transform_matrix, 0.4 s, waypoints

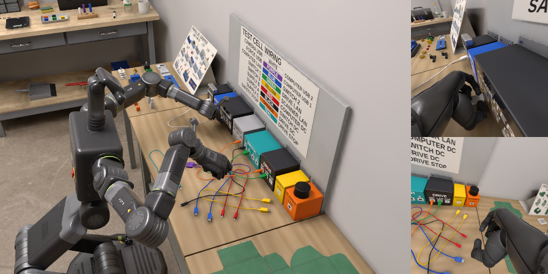R 418 -318 242, 13 22 -97, 87 -50 0, 8, tips 18 30 107, 18 64 108, 7 43 74, -10 41 66, -22 39 60. L 680 278 33, 50 2 -86, -5 -100 -6, 4, tips 17 -33 107, 20 -59 108, 7 -45 62, -10 -43 56, -22 -42 51. Base. Camera 16 -1301 1183, 28 76 -59, 94 -34 0
right matrix: 0.482 0.866 0.130 0.418 0.838 -0.500 0.221 -0.318 0.257 0.003 -0.967 0.242; gripper: 0.008; thumb: 0.018 0.030 0.107; index: 0.018 0.064 0.108; middle: 0.007 0.043 0.074; ring: -0.010 0.041 0.066; little: -0.022 0.039 0.060
left matrix: 0.861 -0.054 0.505 0.680 -0.076 -0.997 0.022 0.278 0.502 -0.057 -0.863 0.033; gripper: 0.004; thumb: 0.017 -0.033 0.107; index: 0.020 -0.059 0.108; middle: 0.007 -0.045 0.062; ring: -0.010 -0.043 0.056; little: -0.022 -0.042 0.051
base: 0.000 0.000 0.000

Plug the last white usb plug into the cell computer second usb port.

right matrix: 0.482 0.866 0.130 0.418 0.837 -0.499 0.222 -0.319 0.257 0.002 -0.966 0.241; middle: 0.007 0.043 0.075; ring: -0.010 0.040 0.065; little: -0.021 0.039 0.059
left matrix: 0.861 -0.056 0.506 0.682 -0.076 -0.997 0.020 0.277 0.503 -0.056 -0.862 0.035; gripper: 0.000; thumb: 0.020 -0.055 0.093; index: 0.023 -0.038 0.093; middle: 0.007 -0.045 0.063; ring: -0.010 -0.044 0.054
